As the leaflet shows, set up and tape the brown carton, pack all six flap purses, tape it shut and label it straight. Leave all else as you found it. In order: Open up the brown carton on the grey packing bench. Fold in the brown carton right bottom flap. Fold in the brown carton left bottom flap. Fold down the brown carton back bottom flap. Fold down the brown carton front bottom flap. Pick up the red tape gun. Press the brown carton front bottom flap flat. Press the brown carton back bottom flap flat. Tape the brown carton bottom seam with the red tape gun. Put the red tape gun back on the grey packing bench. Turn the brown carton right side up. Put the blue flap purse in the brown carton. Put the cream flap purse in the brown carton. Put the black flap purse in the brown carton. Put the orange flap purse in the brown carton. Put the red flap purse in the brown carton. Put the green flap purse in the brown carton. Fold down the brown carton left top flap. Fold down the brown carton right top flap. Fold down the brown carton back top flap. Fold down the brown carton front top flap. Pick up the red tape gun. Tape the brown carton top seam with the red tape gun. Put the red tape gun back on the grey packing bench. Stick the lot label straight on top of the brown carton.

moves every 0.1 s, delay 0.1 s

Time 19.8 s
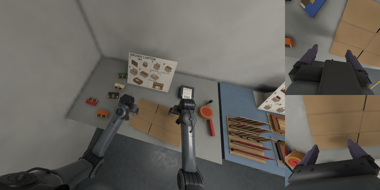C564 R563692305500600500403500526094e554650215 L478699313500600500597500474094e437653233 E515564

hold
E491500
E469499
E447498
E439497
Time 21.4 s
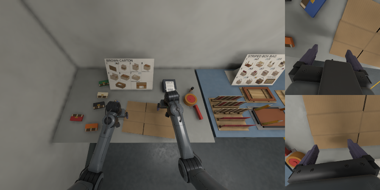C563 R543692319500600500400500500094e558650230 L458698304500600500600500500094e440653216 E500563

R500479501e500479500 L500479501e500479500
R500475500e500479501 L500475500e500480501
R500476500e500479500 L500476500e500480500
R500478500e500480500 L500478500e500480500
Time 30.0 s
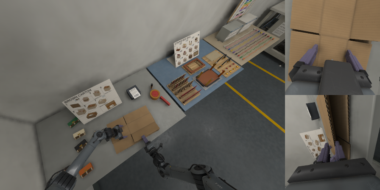C563 R501744274445538575517592466021e573651220 L457754286538590519545500411094e410648213 E500563

R500508499494489503500
R502512495492492500500
R502508496495496499500
hold
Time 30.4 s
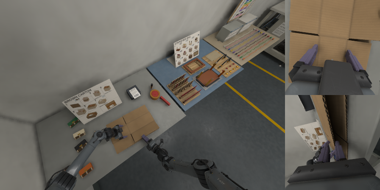C563 R501746274432540561519591462020e577650226 L457754286538590519545500411094e410648213 E500563

R501501499
R501501500500500500480
hold
R501500500
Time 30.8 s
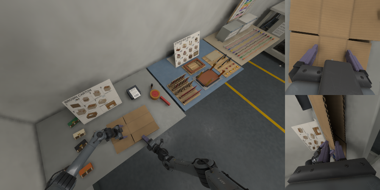C563 R501747274431541560520590461020e577650226 L457754286538591519545500410094e410648213 E500563

hold
hold
hold
hold
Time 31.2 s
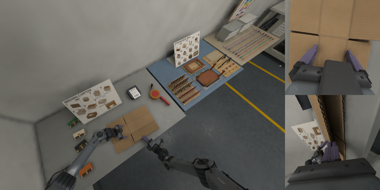C563 R501747274431541560520590462003e577650226 L457754286538590519545500411094e410648213 E500563

hold
L497483500499501499500
R501497500498501501500 L494465503500501497500
R504488496495501498500e525489519 L488463511501502495500
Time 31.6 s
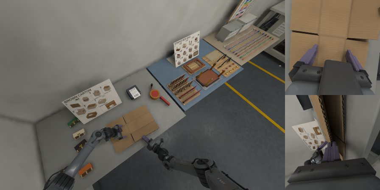C563 R502747274431540560520590462002e577650226 L457749286539590519544499410094e409647212 E500563

R511477492492501496500e544479530 L487472513500503494500
R518470491490500496500e551473528 L487474518500503492500
R517463491489500495500e551468525 L484473518500503491500
R514457493487501494500e548464524 L480469520500504490500
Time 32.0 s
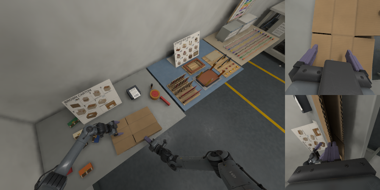C563 R507736271435551556524584452002e593642236 L451736292549586518541496409094e402644214 E500563

R511454499486501494500 L480468521500504489500
R509453505486500495500 L480468521500504489500
R505454510485501495500 L480468520501504489500
R501457516484501494500 L482472518501504491500
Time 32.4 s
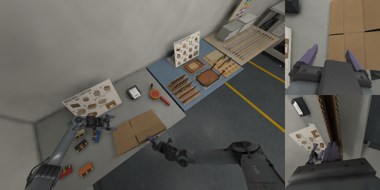C563 R512716271442567545530570435002e612625245 L442722301563577515534490406094e396640223 E500563

R497461522483501493500e508463531 L489484510500502495500
R496466526481500492500
R493471529480500491500 L501501500
R491475534480501491500
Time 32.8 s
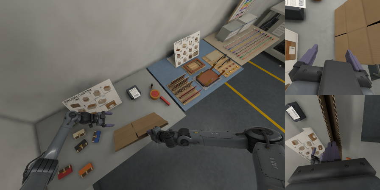C563 R511700280450583526536547419002e616610257 L438716304568572513531488406094e393636229 E500563

R489479538480501491500
R489483539479501491500e455478542
R486486541479501491500
R484489542480501491500
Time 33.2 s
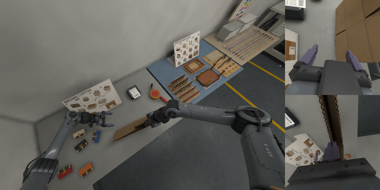C563 R507691296462593500540516410002e602600275 L438717305568572514531489406094e393636229 E500563

R483494537482500492500e436484528
R485497533484500493500e434481522
R490498524489501496500
hold
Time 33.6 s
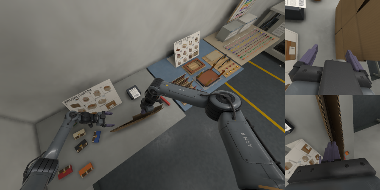C563 R500689312473593476540488409002e575592287 L438717305568572514531489406094e393636229 E500563

hold
hold
R499500500
R499500500
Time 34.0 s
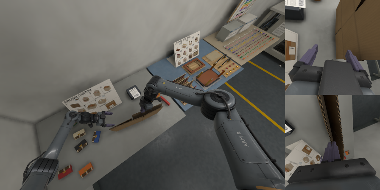C563 R500689313474593475539487409002e570592288 L438717305568572513531489406094e393636229 E500563

L501500496
R500500500499500501500 L505500485500498500500
R500500499499503501500 L507500477500495500500
R499500497499511501500 L503501480500489500500
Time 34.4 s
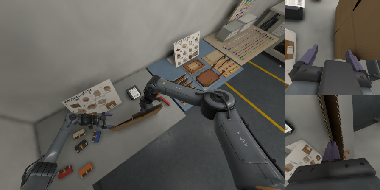C563 R500689313474593475539487409002e570592288 L440717301567572515533489406094e393637225 E500563

R498500497499518501500 L497501489500485500500
R496500497499522502500 L495500492500484499500
R494499497500523502500 L496500493500484499500
R494499496500523502500 L498501493500484500500
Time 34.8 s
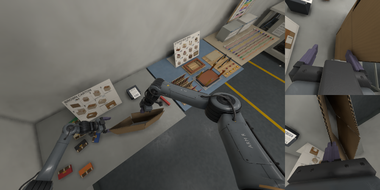C563 R499689312468593482514486402002e576595286 L438716295563572529552488416094e392639209 E500563

R493500495500523502500 L500500494500484500500
R491500495500523502500 L501500495501483500500e516506466
R488500495500522502500 L502501495501483500500e520506467
R487500496500522502500 L504501495500483500500
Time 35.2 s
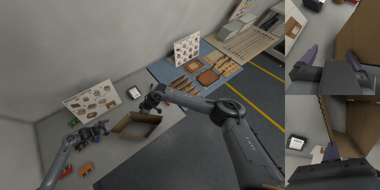C563 R496688310464593494481486403002e583600283 L438716293554572544572489431094e396641194 E500563

R486500496500523502500e499508497 L504500497500483500500
R485500496500523501500e497508497 L505500497500484500500
R484500496500522501500e494512496 L507500498500484500500
R483500497500522501500 L508500499501483500500
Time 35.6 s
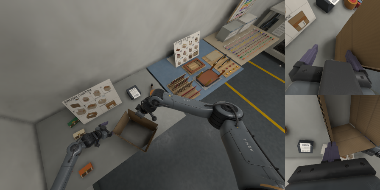C563 R490689308464593506450486415002e583604281 L439717291542572555586488451094e405642182 E500563

R482500498500522501500 L509501501501483500500
R481500499500521501500 L510501502500483500500
R479500499500521501500 L506500505500489500500
R478500500500522501500 L493500510500504500500
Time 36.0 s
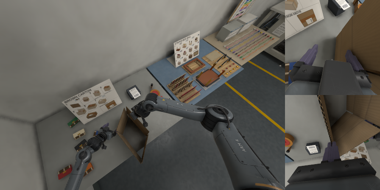C563 R482689307467593517425486435002e577609280 L443717291527572564596488473094e418644174 E500563

R479500501500519501500 L478500516500517500500
R487499502500511501500 L472500518500523500500
L475501517500524500500
R501500501 L476500518500524500500
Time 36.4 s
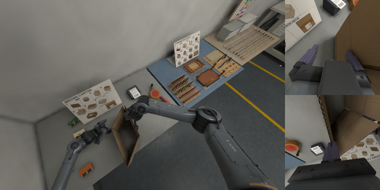C563 R475688307471593523413485454002e569613279 L434717298542572555586489450094e407644185 E500563

L475499520500523500500
L475500523500523500500
L476500522499523500500
L473499518499521500500
